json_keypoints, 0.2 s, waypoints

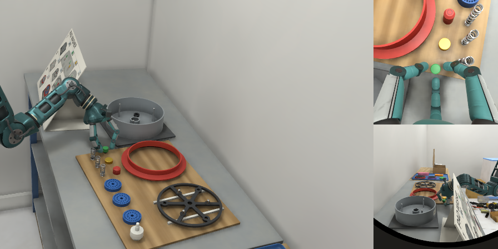R 494 59 28, 15 -47 -87, -96 16 -25, 36, tips 0 -27 152, 23 13 152, -22 13 152. Base. Camera 108 -1301 945, 40 78 -49, 91 -39 13
{"arm": {"points": [476.5, 115.5, 132.2, 520.9, 54.3, 34.9, 467.4, 63.2, 21.0], "thumb": [0.0, -26.6, 152.2], "index": [22.9, 13.2, 152.1], "middle": [-22.4, 12.9, 151.9]}, "base": [0.0, 0.0, 0.000]}

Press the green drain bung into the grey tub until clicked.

{"arm": {"points": [476.5, 115.6, 134.1, 521.2, 54.3, 36.9, 467.3, 63.3, 22.8], "thumb": [0.0, -26.7, 152.2], "index": [23.0, 13.4, 152.0], "middle": [-22.3, 12.8, 151.5]}}
